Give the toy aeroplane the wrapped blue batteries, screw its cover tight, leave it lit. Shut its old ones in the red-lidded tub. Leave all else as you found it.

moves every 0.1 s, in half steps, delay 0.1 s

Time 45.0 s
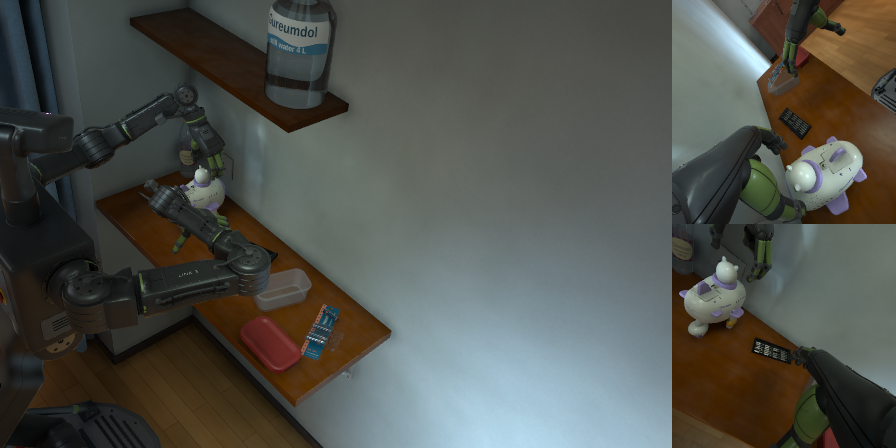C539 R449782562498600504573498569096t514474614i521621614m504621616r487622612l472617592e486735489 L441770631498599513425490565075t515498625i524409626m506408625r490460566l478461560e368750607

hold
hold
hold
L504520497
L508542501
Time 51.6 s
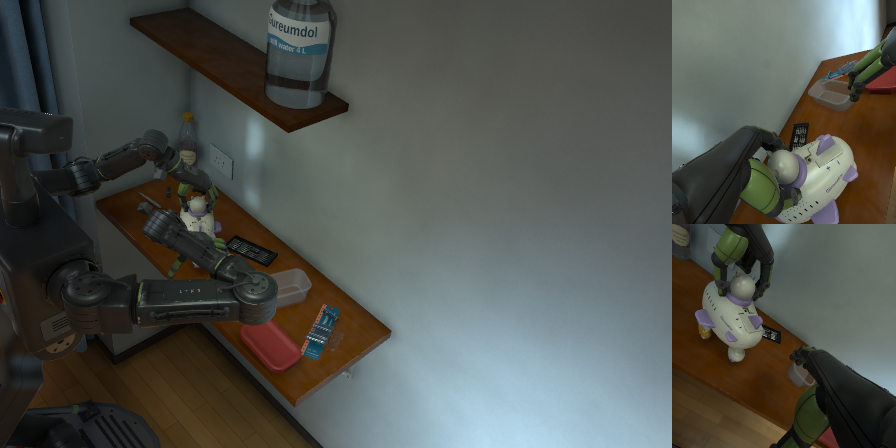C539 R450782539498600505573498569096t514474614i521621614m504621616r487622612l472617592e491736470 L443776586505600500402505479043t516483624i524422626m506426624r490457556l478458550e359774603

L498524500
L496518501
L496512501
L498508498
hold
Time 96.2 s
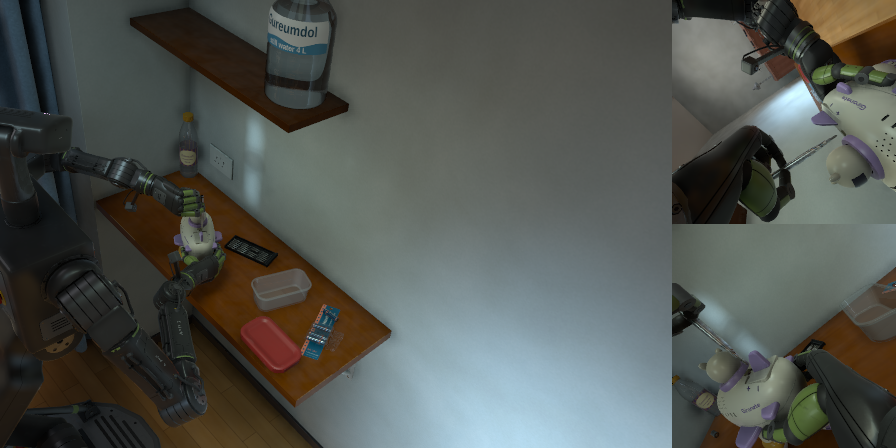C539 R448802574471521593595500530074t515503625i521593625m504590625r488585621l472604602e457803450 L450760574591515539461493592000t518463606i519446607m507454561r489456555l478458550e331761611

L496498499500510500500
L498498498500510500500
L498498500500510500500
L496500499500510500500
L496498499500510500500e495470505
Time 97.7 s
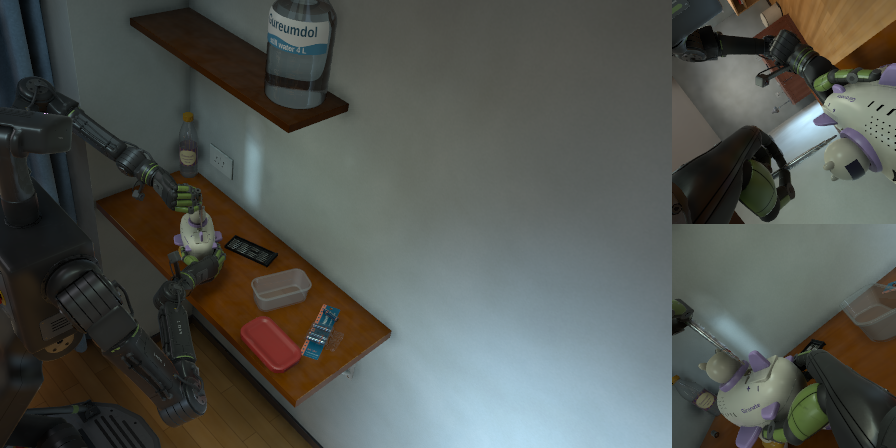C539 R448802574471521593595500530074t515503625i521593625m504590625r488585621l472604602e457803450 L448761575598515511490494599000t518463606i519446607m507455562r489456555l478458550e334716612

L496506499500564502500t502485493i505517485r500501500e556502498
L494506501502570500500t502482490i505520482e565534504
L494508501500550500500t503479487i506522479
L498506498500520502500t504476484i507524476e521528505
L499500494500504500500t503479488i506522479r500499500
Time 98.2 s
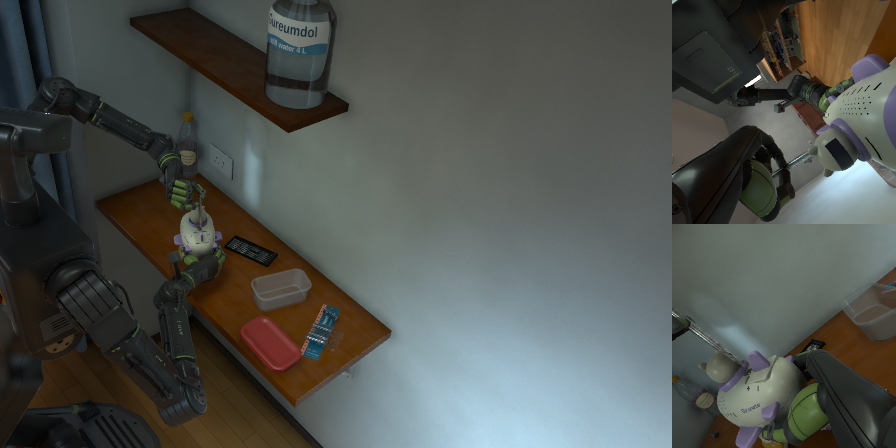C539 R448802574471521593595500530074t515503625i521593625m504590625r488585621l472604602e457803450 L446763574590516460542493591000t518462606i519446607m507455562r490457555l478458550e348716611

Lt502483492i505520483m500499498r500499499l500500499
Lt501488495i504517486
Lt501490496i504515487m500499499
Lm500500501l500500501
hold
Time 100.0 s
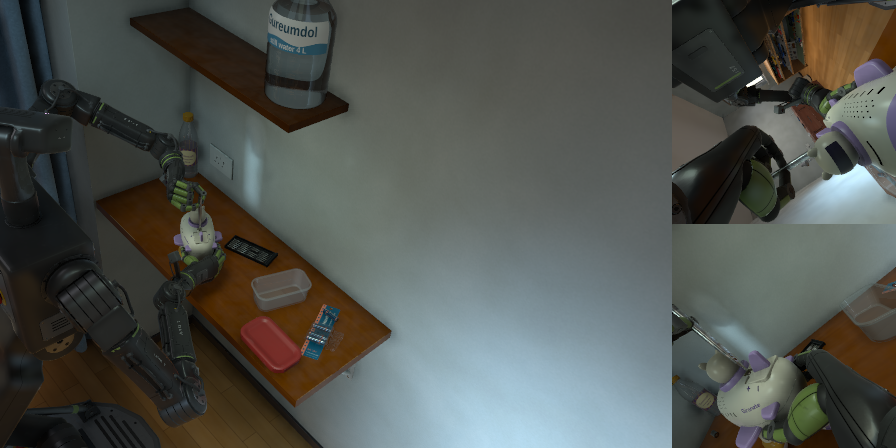C539 R448802574471521593595500530074t515503625i521593625m504590625r488585621l472604602e457803450 L447764573590520461541495591000t518463606i519446607m507454562r490456556l478458550e347718612

hold
hold
L498498498502502500500
L498502498e498510502
L498508498e497518505
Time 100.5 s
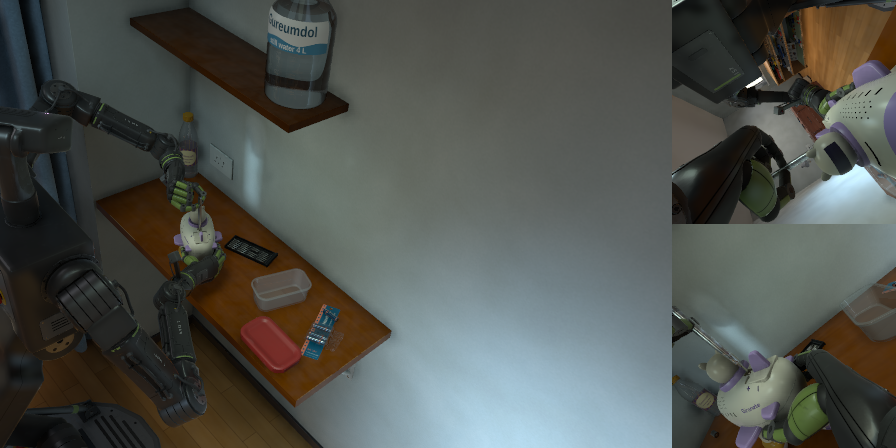C539 R448802574471521593595500530074t515503625i521593625m504590625r488585621l472604602e457803450 L447764573589521460542494591000t518463606i519446607m507454562r490456556l478458550e347718612

L498514498500494500500t501487493i504516486m500500501e491518505
L502510498500468500500t501488495i504515488
L506504497500440502500t502485493i504518485
L504502497498428502500t504480489i506521481
L502502498498434502500t504477486i506523478
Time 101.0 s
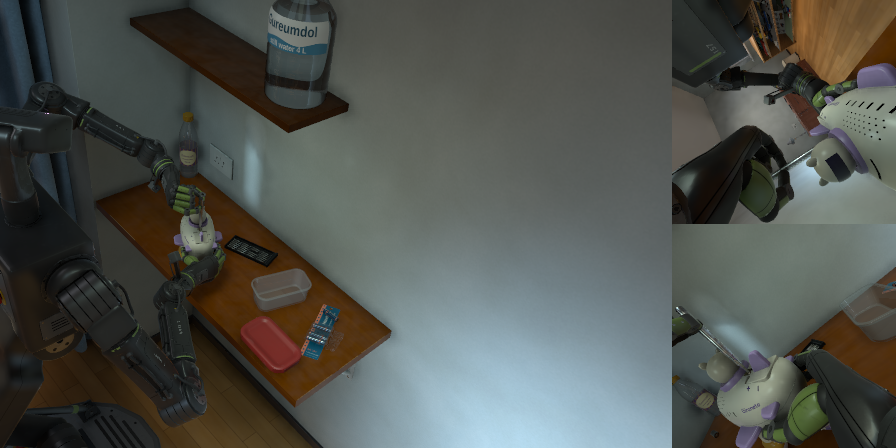C539 R448802574471521593595500530074t515503625i521593625m504590625r488585621l472604602e457803450 L448765574597520488514494599000t517463606i519446607m507454563r490456556l478458550e339722613

L500504500500444502500t505475483i507525474
L500506498500450502500t506473481i508526472
L498506498500452502500
L498506500501450504500t506473482e511616492
L500508500500442502500t506474482
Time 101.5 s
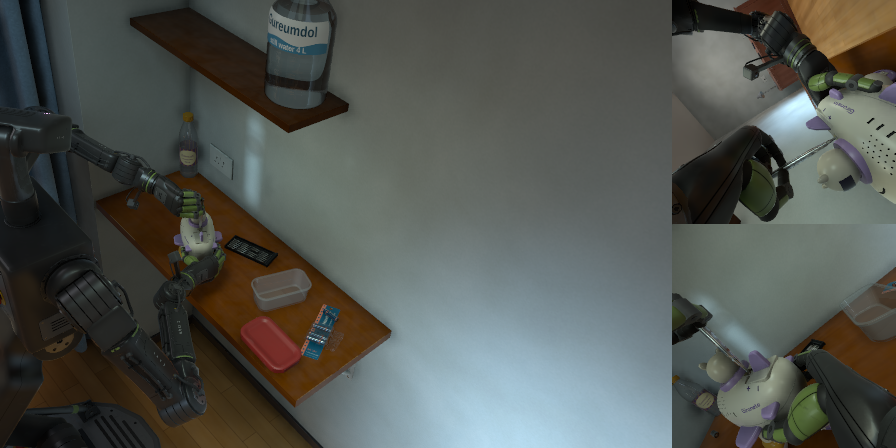C539 R448802574471521593595500530074t515503625i521593625m504590625r488585621l472604602e457803450 L449764575591521535465494593000t517461605i519445607m507454563r490456556l478458550e330741615

L500508500500434500500
L500506500500430500500e600570477
L500506498500428502500
L497506496500426502500
L495506497500424500500
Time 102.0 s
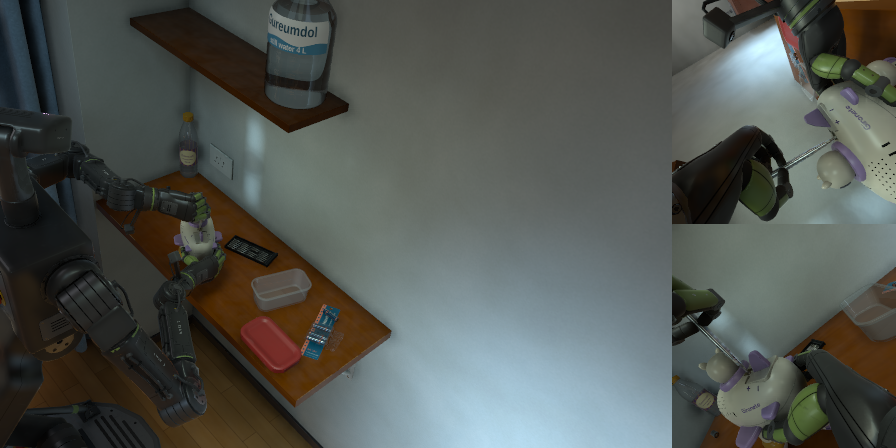C539 R448802574471521593595500530074t515503625i521593625m504590625r488585621l472604602e457803450 L449764577554521581418494557000t517461605i519444607m507454563r490456556l478458550e351762609

L495498495500434500500
L495486495500458502500
L493476497502474502500
L494476499502478500500t504478485i507526474m500500499
L496486499500482500500t504481489i506524478m500500498r500499498l500500499
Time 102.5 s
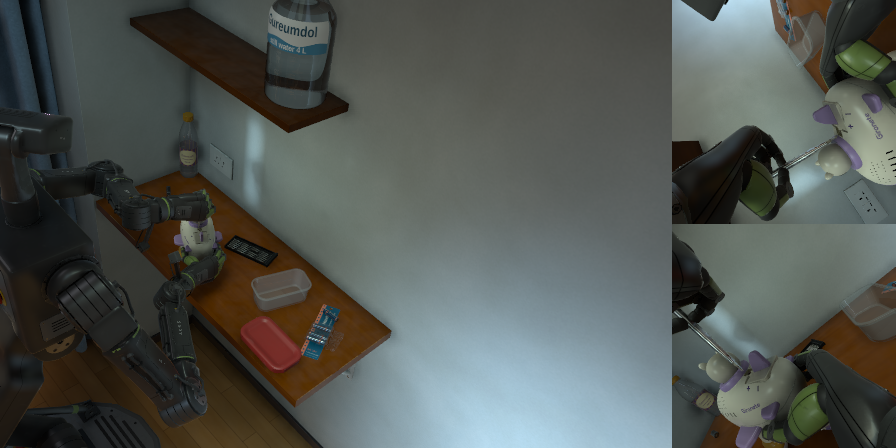C539 R448802574471521593595500530074t515503625i521593625m504590625r488585621l472604602e457803450 L447760578515521597402494516000t517461605i519445607m507454563r490456556l478458550e377766597

L498492498500490500500t503485493i505521482m500499497l500499498
Lt502490496i504518486l500499499
Lt502491497i504516487m499500500
Lt502490496m500501502r500500501l501501501
hold
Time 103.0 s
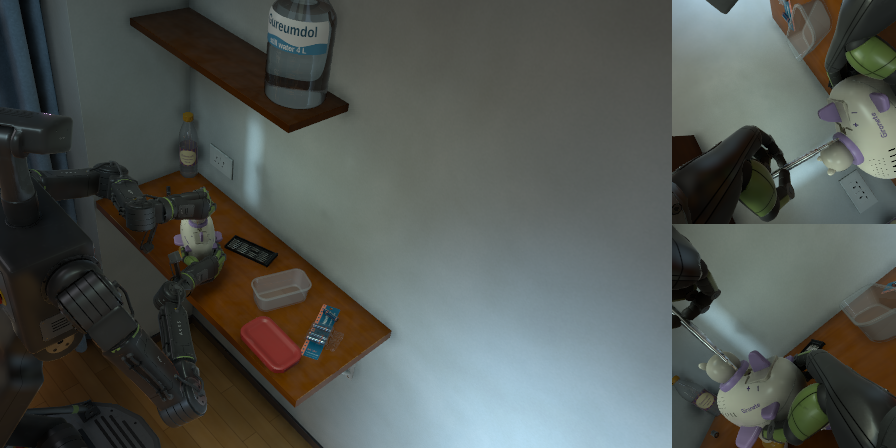C539 R448802574471521593595500530074t515503625i521593625m504590625r488585621l472604602e457803450 L447759578508521597401494510000t518463606i519445607m506454560r490456554l477457549e381765595

hold
L496498501
hold
hold
L498500500
hold
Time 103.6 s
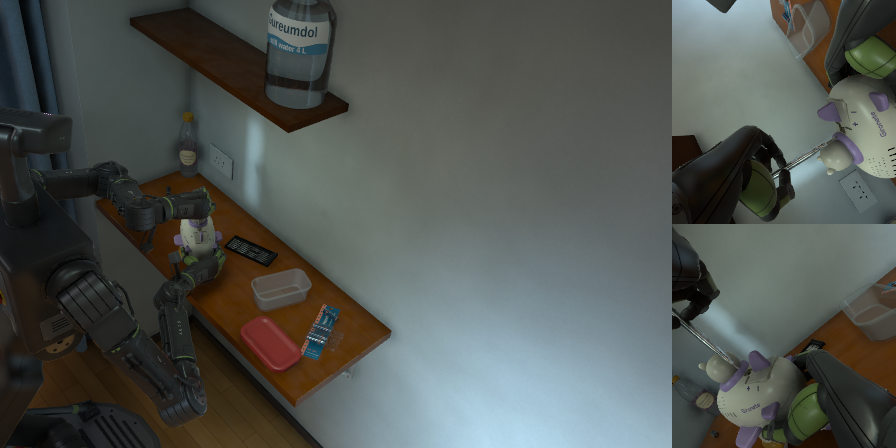C539 R448802574471521593595500530074t515503625i521593625m504590625r488585621l472604602e457803450 L447759578509521597401494510000t518463606i519445607m507455562r490456555l478458550e381765595

L498498500
Le498526488
L498498498e496556472
L498502498e494572460
Le493572455
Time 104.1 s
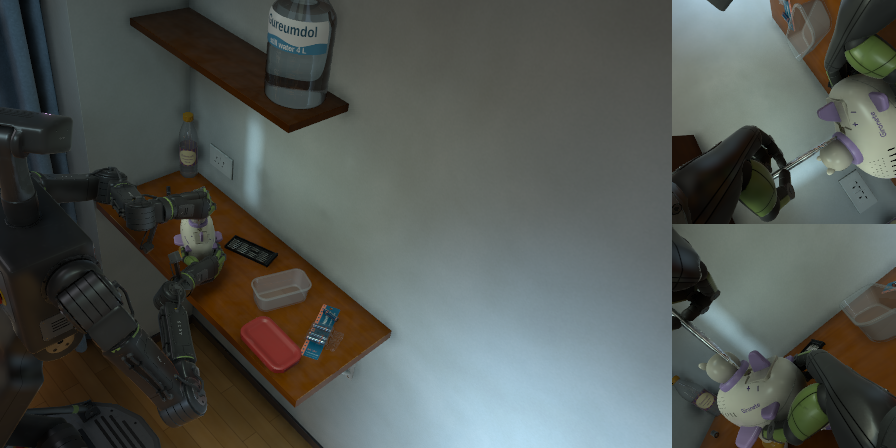C539 R448802574471521593595500530074t515503625i521593625m504590625r488585621l472604602e457803450 L447759578508521597401494510000t518463606i519445607m507455562r490456555l478458550e380771592

L500500498t502487494i504517486m500500501r500501500l500500501e492570449
L500500498500502500500t502488494i504515487e491566443
L498500498e492564436
L497500496e494560430
L497500496t502489495e495554426
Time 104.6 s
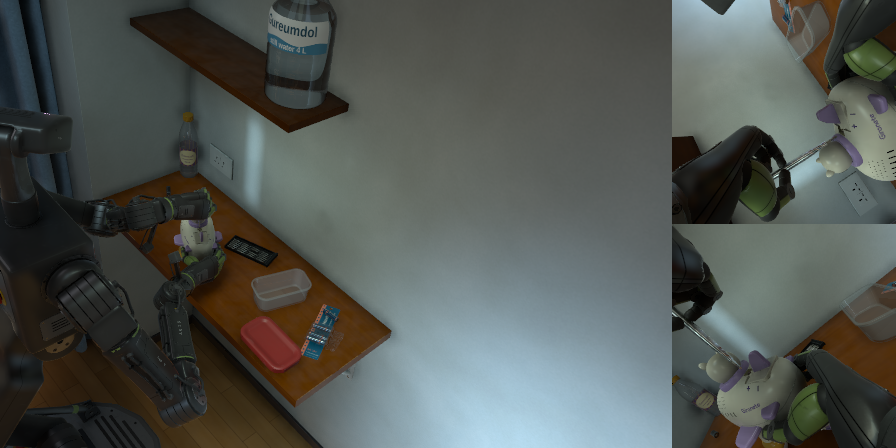C539 R448802574471521593595500530074t515503625i521593625m504590625r488585621l472604602e457803450 L447759578509522597401494510000t518463606i519445607m507455563r490457556l478458551e378790577

L498500498502500502500t502488495i504516487e496536444
hold
hold
hold
L496494499505528495500
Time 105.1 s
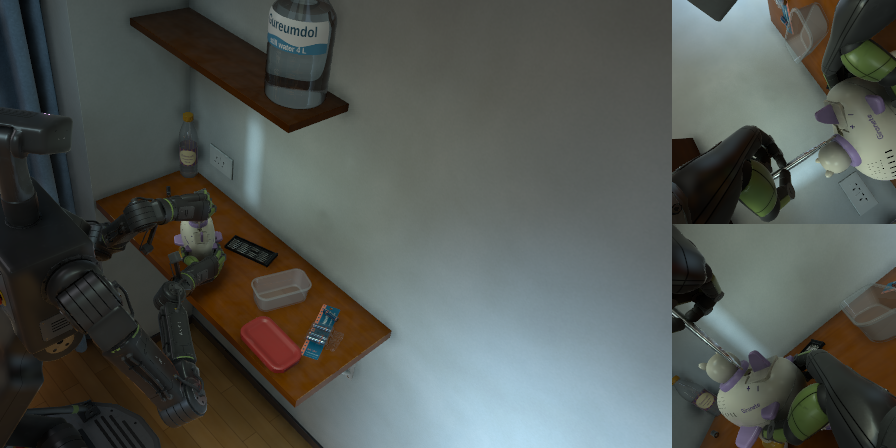C539 R448802574471521593595500530074t515503625i521593625m504590625r488585621l472604602e457803450 L447759578508521597401494510000t518463606i519446607m507455563r490457556l478458551e378798566

L495490497509556493500e426504572
L492492501507564495500t502486493i504517486e408488599
L495494505502564498500t502483491i505519484e403476594
L497496505498566500500t503480488i506521481
L494496501498562500500t503477486i506523478
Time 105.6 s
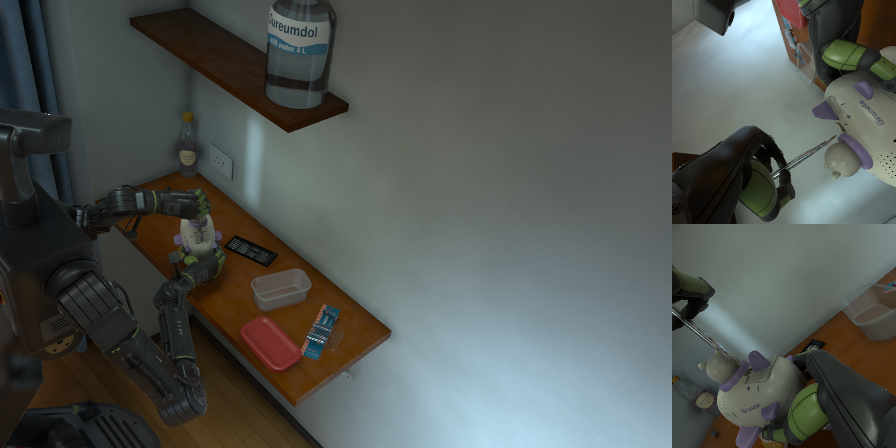C539 R448802574471521593595500530074t515503625i521593625m504590625r488585621l472604602e457803450 L448758578549515586414495550000t518463606i519446607m507455563r490457556l478458551e360796583

R498498498 L494498501498538498500t504475483i507525475
L496500501t505473481i508526472
L500502498t504475483i507526473
Lt503479487i506524477m500500498r500499499l500500499
Lt502483491i505521481r500499498l500499498
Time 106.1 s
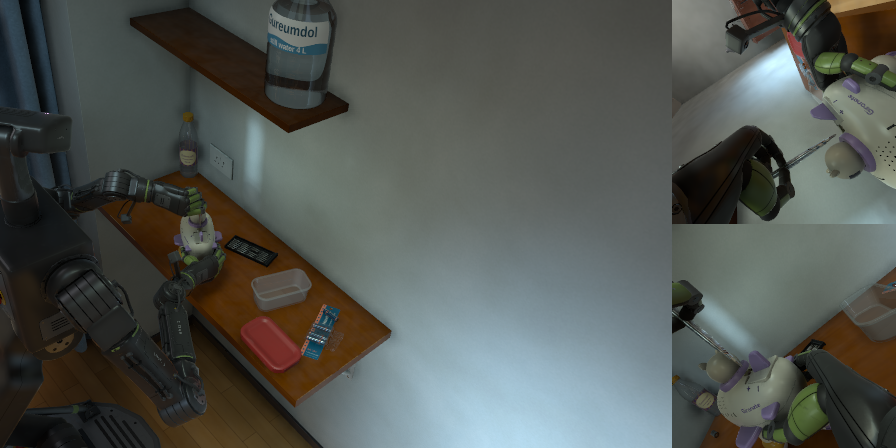C539 R448802574471521593595500530074t515503625i521593625m504590625r488585621l472604602e457803450 L448759577572516568432496573000t518461605i519445607m507455563r490457556l478458551e346791593

Lt501487494i504518485m500499497
L498498498500506500500t501490496i504516487m500500499
L497500494502530500500m500500501r499500501l501500501
L497502492504552497500
L496500499502550498500t501487494i504516486l501501501e427416564
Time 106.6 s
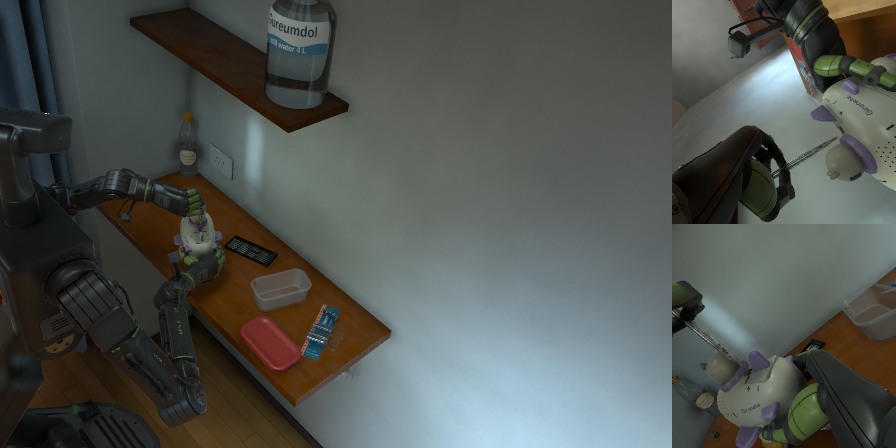C539 R448802574471521593595500530074t515503625i521593625m504590625r488585621l472604602e457803450 L448759576578515561439495579000t518463606i519446607m507454560r490456554l477457549e342788596

L496496503500540498500t502483491i505519483m500500501
L498496500500534498500t503480489i506521481l500501501
L498496500498532498500t503478487i506523478
L498496502498530500500
L499496504500530500500e499480506
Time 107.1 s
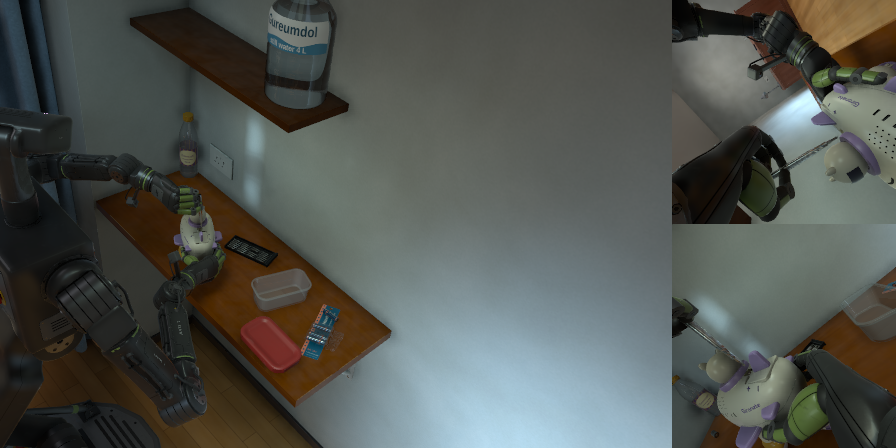C539 R448802574471521593595500530074t515503625i521593625m504590625r488585621l472604602e457803450 L448760575595514528472494596000t518462606i519446607m507454562r489456555l477458551e328768608

L500498498500530500500l501500500
Rt504554487 L499498494498530498500t502483491i505520482m500500499r500500499l501499499
L499498496500522498500t501487494i504517485
L499500496t501490496i504515487
L497502496500504500500
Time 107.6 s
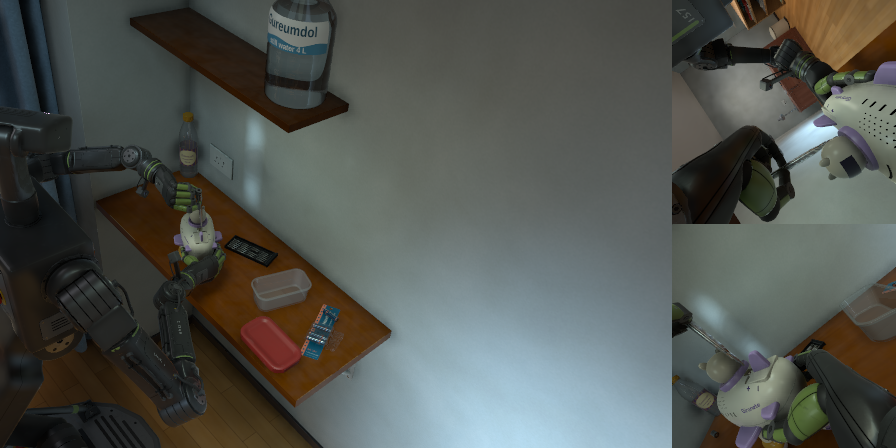C539 R448802574471521593595500530074t515503625i521593625m504590625r488585621l472604602e457803450 L449760575599514504496495600000t518462606i519446607m507454562r489456555l478457550e330769608

L497500496
L500498498500500500500
Lm500500501r500500501l500501501
hold
hold
